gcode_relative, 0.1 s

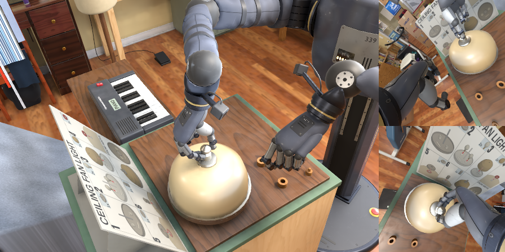R 620 -132 179, -35 20 -92, 80 -44 -40, 21, tips 13 28 124, 23 61 124, 6 66 126, -10 40 63, -21 39 57. L 540 40 184, 0 0 -100, -94 34 0, 32, tips 16 -14 108, 16 -79 109, 6 -44 74, -10 -40 66, -21 -39 60. Camera 1018 266 778, -49 -55 -67, -68 73 -9

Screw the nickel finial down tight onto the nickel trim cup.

T1 G91 G1 X0.0 Y0.2 Z-0.8 A0.3 B0.2 C-6.3 S4.8
T2 G91 G1 X0.0 Y-0.1 Z0.0 A0.0 B0.0 C0.0 S32.5
